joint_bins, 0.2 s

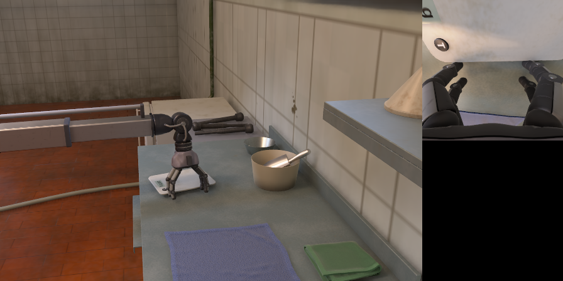R joints 86 234 245 -10 -88 -10, 79 -968 22, -17 -5 -98, 25 -97 0, 104, tips 19 -60 146, 18 60 146, -18 60 147, -18 -60 147. Torso joints 834. Camera -1335 -818 713, 93 -15 -33, -17 -99 -1

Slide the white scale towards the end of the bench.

120 127 127 128 125 144 214 128 127 129 128 128 128 128 128 128 128 128 128 128
